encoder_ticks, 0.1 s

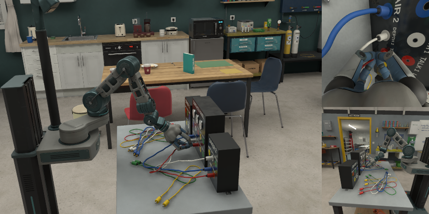R joints -44 68 40 128 -19 -33 21, 648 13 62, 75 -3 -66, 43 -73 53, 0, tips 0 -9 159, 7 0 159, 0 9 156, -10 0 151. Torso joints 590. Base. Camera 346 -1525 862, 10 93 -35, 99 -11 -3
1547,2816,2499,3504,1837,1675,2283,0,0,-9,159,7,0,159,0,9,156,-10,0,151,590,0,0,2048

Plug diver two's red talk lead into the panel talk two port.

1555,2797,2523,3465,1843,1669,2295,0,0,28,131,-41,0,112,0,-35,116,19,0,127,590,0,0,2048
